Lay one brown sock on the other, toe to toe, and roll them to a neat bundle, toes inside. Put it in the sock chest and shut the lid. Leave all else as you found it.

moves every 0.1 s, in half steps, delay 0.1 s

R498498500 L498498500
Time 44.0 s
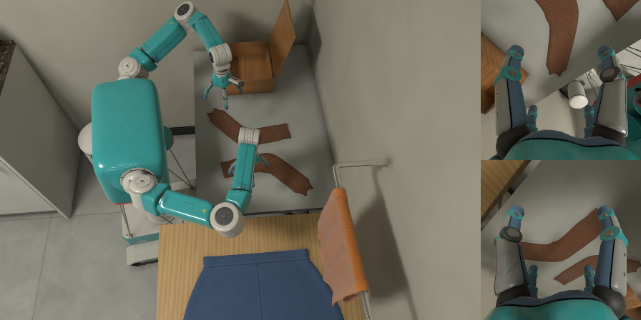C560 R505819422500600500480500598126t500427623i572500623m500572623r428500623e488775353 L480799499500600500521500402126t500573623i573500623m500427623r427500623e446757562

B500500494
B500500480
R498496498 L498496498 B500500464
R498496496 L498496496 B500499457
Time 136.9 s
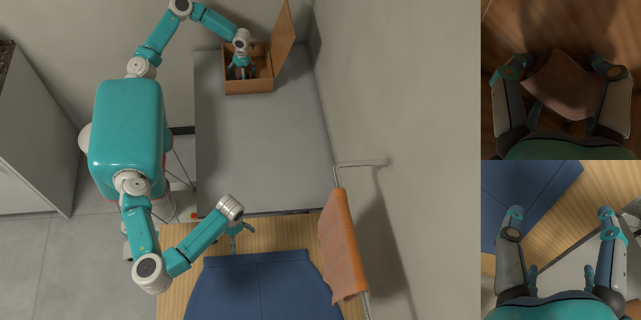C560 R490819358500600500492500600126t500427623i572500623m500572623r428500623e436770310 L498848572500600500599500514105t500560623i560500623m500441623r440500623e434762583

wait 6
R498494500 L498494500
R498486500e498490500 L498486500e495498505
R498474500e500482500 L498474500e493492507
R498464500e500476498 L498466500e493484507
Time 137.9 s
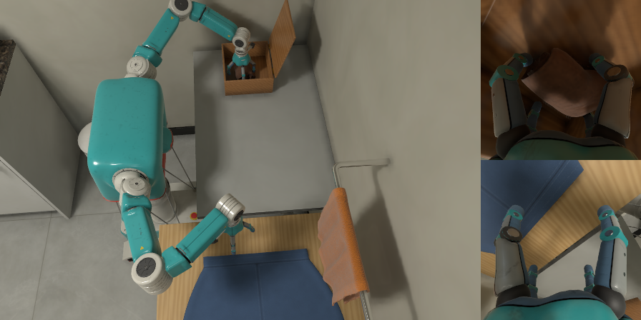C560 R490816358500600500492500600126t500427623i572500623m500572623r428500623e436768311 L498845573500600500599500514106t500560623i560500623m500441623r440500623e433761584

R498458500e500472498 L498458500e493478507
R498450500e502470500 L500450500e491472507
R498444500e502466500 L498444500e491468505
R498450500e500466500 L498450500500500498500e494468503
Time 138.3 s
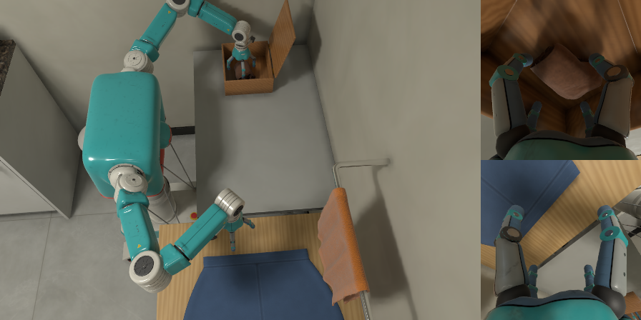C560 R490806358500600500492500600126t500427623i572500623m500572623r428500623e436761310 L498835573500600500599500514106t500560623i560500623m500441623r440500623e432756585

R500460500e500470500 L498458498e496470502
R500464500e500472498 L500464498500500500500e498472502
R498456500e500466498 L500456498e500470502
R498454500e500462500 L498454500e498466500
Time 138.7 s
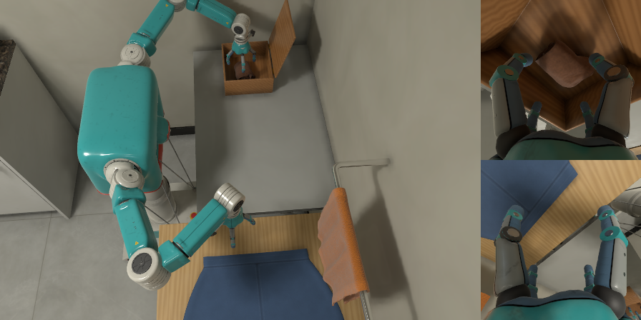C560 R490797358500600500492500600126t500427623i572500623m500572623r428500623e436754311 L498826572500600500599500514106t500560623i560500623m500441623r440500623e431749586

R498460500e500468500 L498460500e498468500
R498464500e500472498 L498464500e498472502
R500458498e500466498 L500458500e498468502
R500450498e500462500 L498452500e498464502
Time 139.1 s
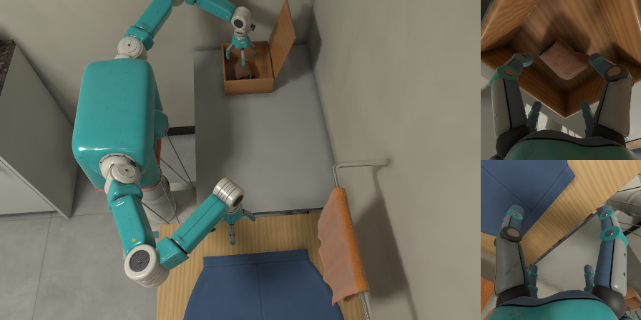C560 R490789358500600500492500600126t500427623i572500623m500572623r428500623e437747311 L498818572500600500599500514106t500560623i560500623m500441623r440500623e430742586

R498452500e500462500 L498452500e498464500
R498462500e500468500 L498462500e498470500
R498466500e500472500 L500464498e500474502
R498462500e500470500 L498462500e500472502
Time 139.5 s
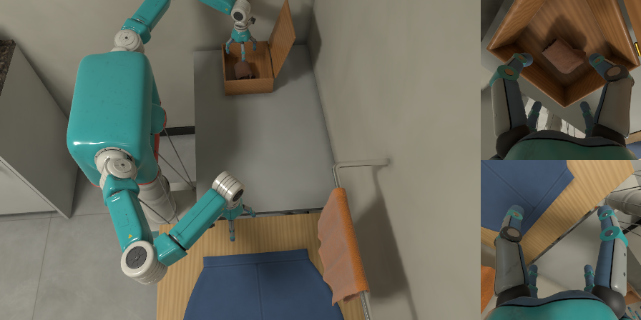C560 R490780358500600500492500600126t500427623i572500623m500572623r428500623e437739311 L498809572500600500599500514106t500560623i560500623m500441623r440500623e430735586

R498460500e500470500 L498460500e498470502
R498462500e502470500 L498462500e500472502
R500456500e502466500 L498458500e498470502
R500458500e502468500 L498460500e498470502
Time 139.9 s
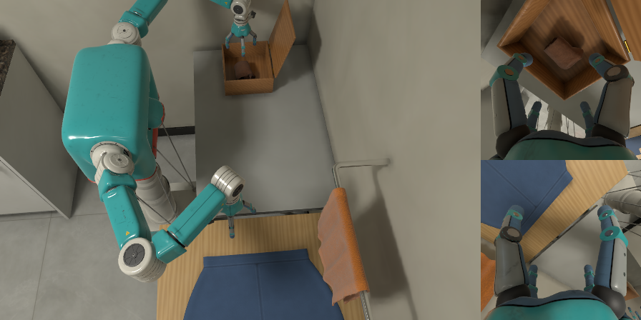C560 R490772358500600500492500600126t500427623i572500623m500572623r428500623e437732311 L498801573500600500599500514106t500560623i560500623m500441623r440500623e429728587

R498460500e502470500 L498460500e500474502
R498464500e500472500 L500464498e500476502
R498472500e500476498 L498472498e500482502
R498484500e500488498 L498482500e499492504
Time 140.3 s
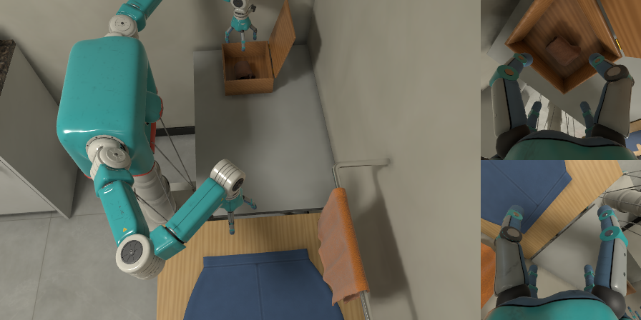C560 R490765358500600500492500600126t500427623i572500623m500572623r428500623e438726311 L498794572500600500599500514106t500560623i560500623m500441623r440500623e429723587

Re502498500 Le502500502
R498496500
hold
hold
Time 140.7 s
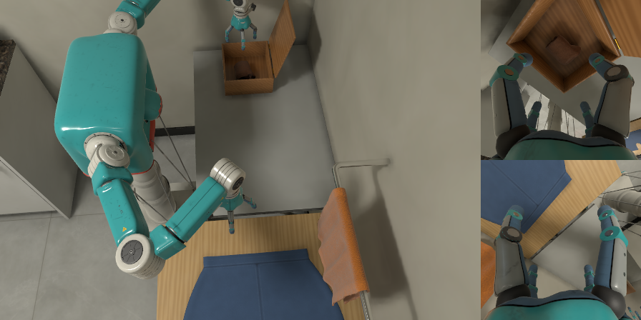C560 R490764358500600500491500600126t500427623i572500623m500572623r428500623e438726311 L498793573500600500599500514106t500560623i560500623m500441623r440500623e429723587

hold
L505490495501506496500
L517484492505512489500
L532474486510522481500
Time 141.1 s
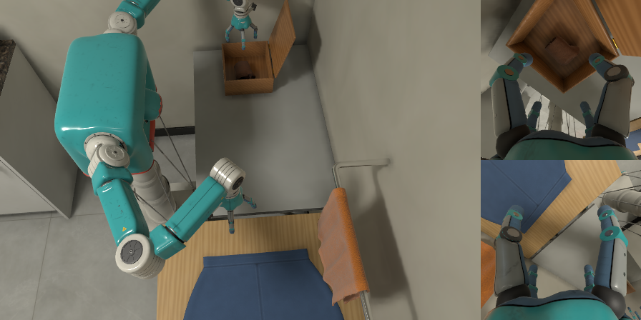C560 R490764358500600500492500600126t500427623i572500623m500572623r428500623e438726311 L500792572504600502599496510106t500560623i560500623m500441623r440500623e429723587

L544466480515532474500
L551460477516536470500
L555460475518538467500
L555458477518538467500
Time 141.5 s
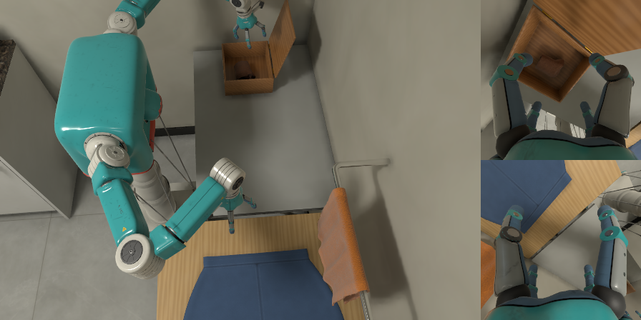C560 R490764358500600500492500600126t500427623i572500623m500572623r428500623e438726311 L511784568527596510595475483106t500560623i560500623m500441623r440500623e430721586

L555458477518538467500
L555460477518538467500
L555462477518538467500
L551462477516538468500
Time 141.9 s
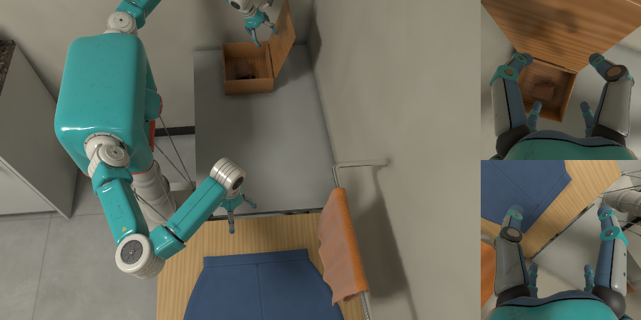C560 R490764358500600500492500600126t500427623i572500623m500572623r428500623e438726311 L524776563551585511578459453106t500560623i560500623m500441623r440500623e432720585

L548464480514536470500
L537472487511526478500
L523482491506516485500
L509490495503508492500
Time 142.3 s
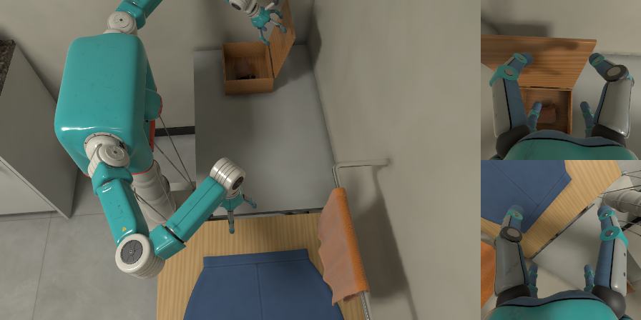C560 R490764358500600500492500600126t500427623i572500623m500572623r428500623e438726311 L533770559567574506559452435106t500560623i560500623m500441623r440500623e432721585

L502494500
hold
hold
L508498501t500494500i495500500m500504500r505500500
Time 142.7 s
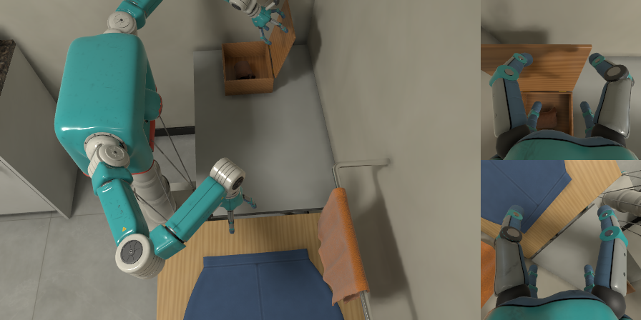C560 R490764358500600500492500600126t500427623i572500623m500572623r428500623e438726311 L534770559568573506558452434106t500560623i560500623m500441623r440500623e432721585

L522500501t500486500i488500500m500512500r512500500
L542500501i488500500r512500500
L557502503i495500500m500510500r505500500
L557510503i495500500m500505500r505500500
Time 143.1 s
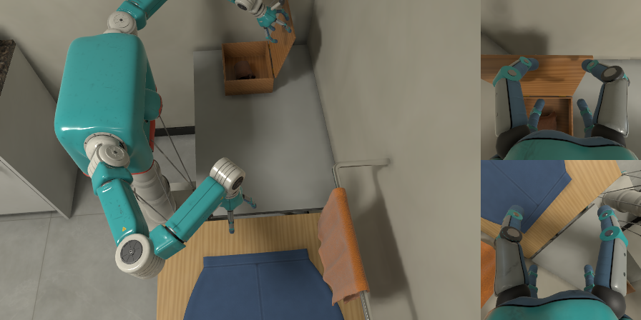C560 R490764358500600500492500600126t500427623i572500623m500572623r428500623e438726311 L542770560568574506558452434081t500547623i549500623m500452623r451500623e439723581

L547516502t500506500i494500500m500505500r506500500
L524522501t500493500i477500497m500521497r523500497
L500524500t500499500i499500500m500501500r501500500e504508498
L480514501t500497500i498500500m500501500r502500500e489496509
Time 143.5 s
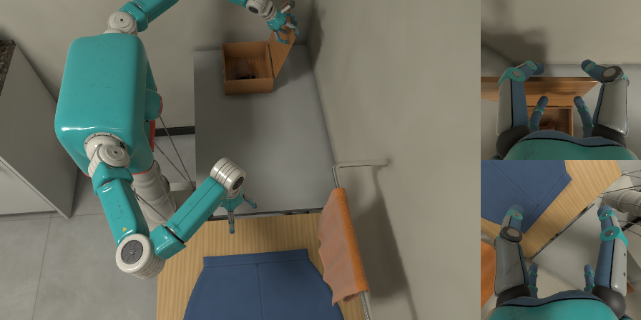C560 R490764358500600500492500600126t500427623i572500623m500572623r428500623e438726311 L549776560568574506558452434066t500544624i536500622m500464622r464500622e444727577

L467502498i510500501m500491501r491500501
L457492497m500494500
L449490499i504500500
L443490497
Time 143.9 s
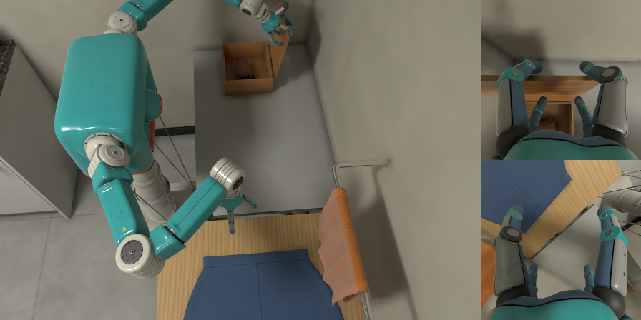C560 R490764358500600500492500600126t500427623i572500623m500572623r428500623e438726311 L540775559568573506558452434076t500545623i545500623m500456623r456500623e438724582

L441490496502500500500t500500499
L437492496504500501500
L435496494504498501500
L433500495506496501500
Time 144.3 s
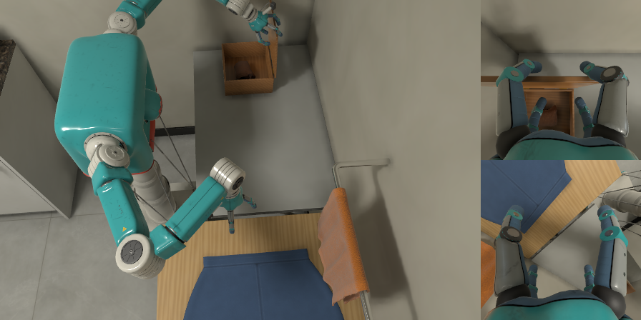C560 R490764358500600500492500600126t500427623i572500623m500572623r428500623e438726311 L527774558567573508558454433077t500545623i545500623m500455623r456500623e429722587

L433506495510494503500
L432510491512492502500t500500501
L434516486515490504500
L440520475515488504500e506500497
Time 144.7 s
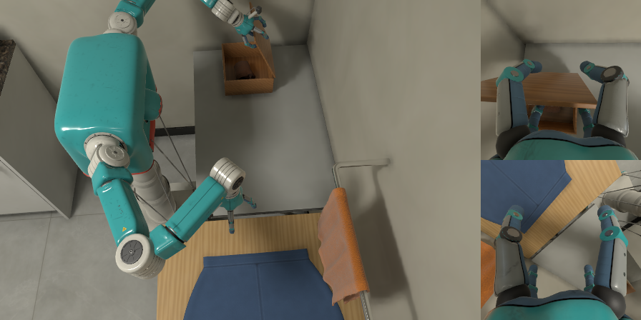C560 R490764358500600500492500600126t500427623i572500623m500572623r428500623e438726311 L513777556565573518563461433077t500545623i545500623m500455623r455500623e423721590

L449524464513486504500e525504489
L454528456511484505500
L456536455509480505500
L457544465506478503500
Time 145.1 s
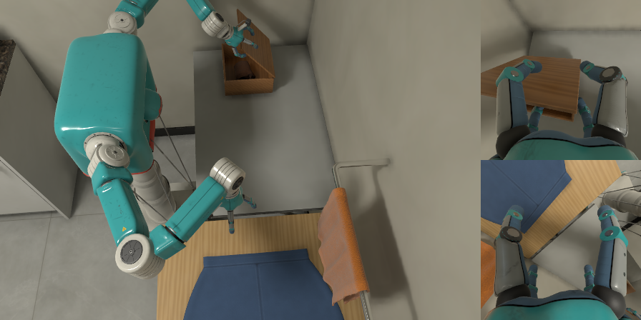C560 R490764358500600500491500600126t500427623i572500623m500572623r428500623e438726311 L503784548560573532572468438078t500545624i545500623m500454623r455500623e430723587

L456552475504476501500m500501500
L459556483502474502500
L462560487500472500500m500502500
L464562490498468498500
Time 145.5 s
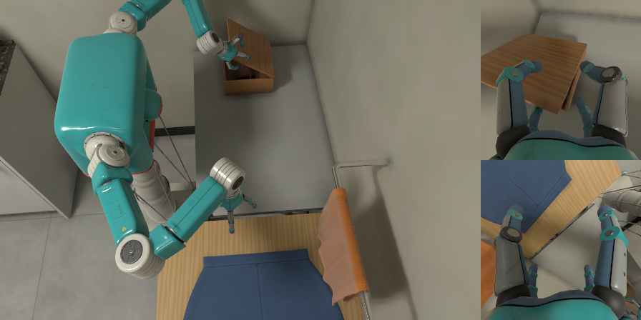C560 R490764358500600500492500600126t500427623i572500623m500572623r428500623e438726311 L494796544552573544583469453078t500545624i545500623m500454623r455500623e438733583

L469562494496466497500
L475558497495466495500m500502500e523546477
L478556499495468495500
L482550498493472493500m500503500
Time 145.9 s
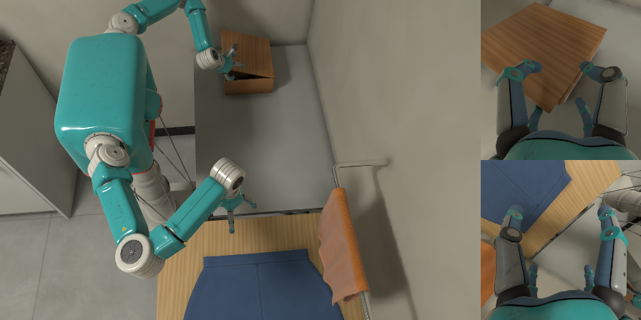C560 R490764358500600500492500600126t500427623i572500623m500572623r428500623e438726311 L488810544543573553590465476078t500545624i545500623m500454623r455500623e443744578

L484544498493474491500
L486538500493480491500
L488532500493486491500
L490526499493488493500
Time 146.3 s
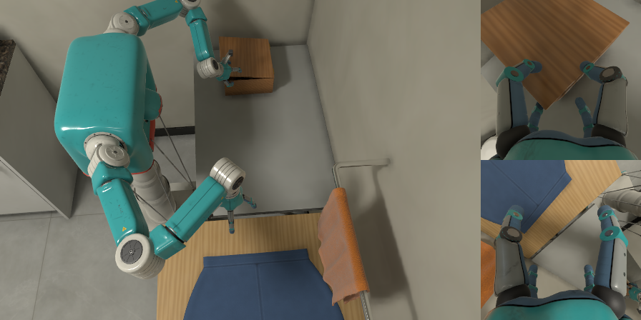C560 R490764358500600500492500600126t500427623i572500623m500572623r428500623e438726311 L485819544539573555590458492076t500545624i545500623m500455623r455500623e443752577

L492522501495490493500
L492518501495492493500
L492516501495492495500
L492514497498492496500m500501500
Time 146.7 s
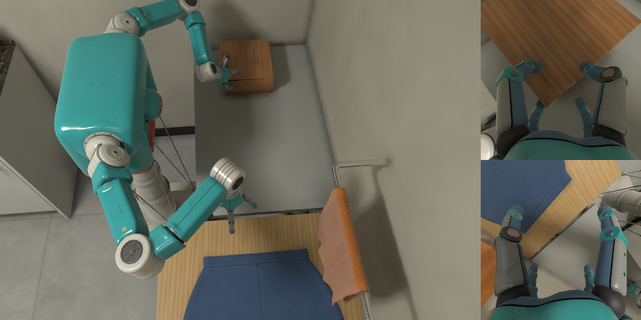C560 R490764358500600500492500600126t500427623i572500623m500572623r428500623e438726311 L484824544539574555588453500076t500545624i545500623m500456623r455500623e441756576

L489510493498494496500
L482504486e509500493
L477496481498498498500m500499500e521484487
L479474477500500498500e528468484
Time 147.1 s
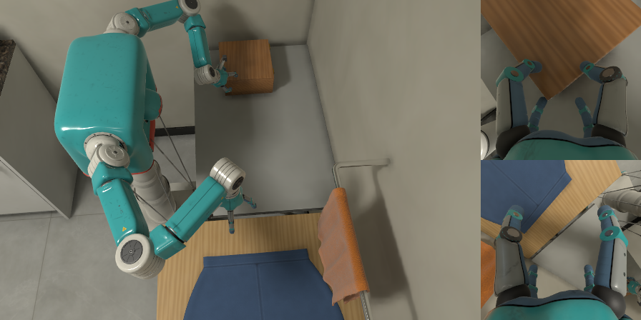C560 R490764358500600500491500600126t500427623i572500623m500572623r428500623e438726311 L481825541539574555587451504076t500545624i545500623m500456623r455500623e443756575

L481452474e532454482
L482424472e538424481
L486410474e537408477
L492436485e520440485
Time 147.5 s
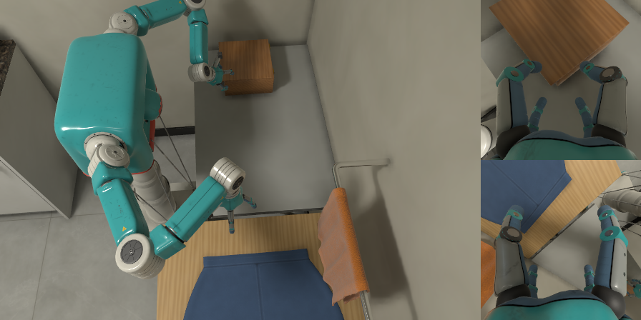C560 R490764358500600500492500600126t500427623i572500623m500572623r428500623e438726311 L477811535540573555587451503076t500545624i545500623m500455623r455500623e451741571

L495476495e505482495
Le502498498
hold
hold
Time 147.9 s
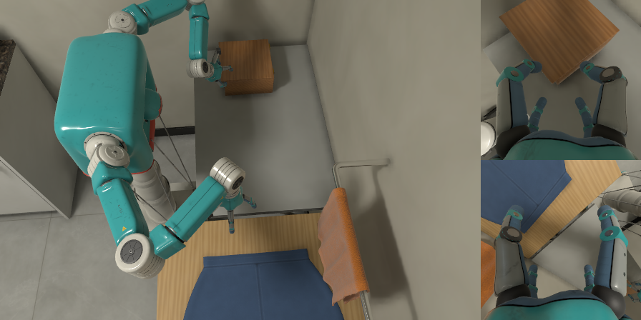C560 R490764358500600500491500600126t500427623i572500623m500572623r428500623e438726311 L477808535539573555587451503076t500545624i545500623m500455623r455500623e452738570

hold
hold
hold
hold
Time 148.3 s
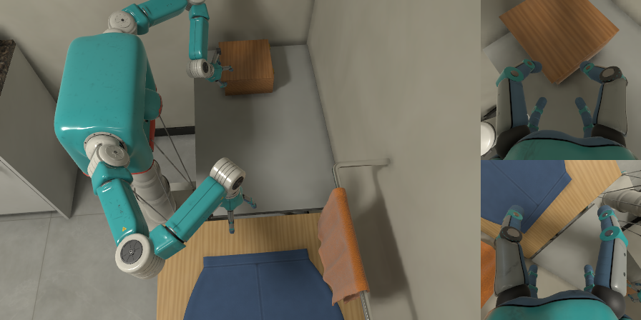C560 R490764358500600500491500600126t500427623i572500623m500572623r428500623e438726311 L477808535539573555587451503076t500545624i545500623m500455623r455500623e452738570

hold
hold
hold
hold
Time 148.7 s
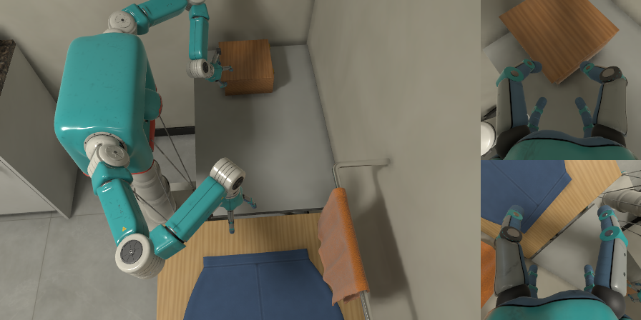C560 R490764358500600500492500600126t500427623i572500623m500572623r428500623e438726311 L477808535539573555587451503076t500545624i545500623m500455623r455500623e452738570

done
